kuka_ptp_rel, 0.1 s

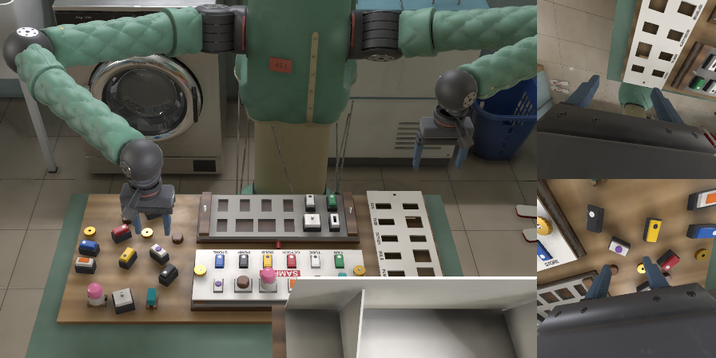R joints 110 54 -106 104 -78 87 48, 767 -306 94, -1 1 -100, 0 -100 -1, 56. L joints 138 65 -123 124 112 -90 57, 592 342 181, 0 0 -100, 7 -100 0, 90. Torso joints 517. Base. Camera 1801 -3 1232, -73 -3 -68, -6 100 2

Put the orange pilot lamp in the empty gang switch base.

R: PTP_REL {A1 0.04, A2 0.70, A3 -0.38, A4 -2.36, A5 -0.14, A6 0.40, A7 -2.88}
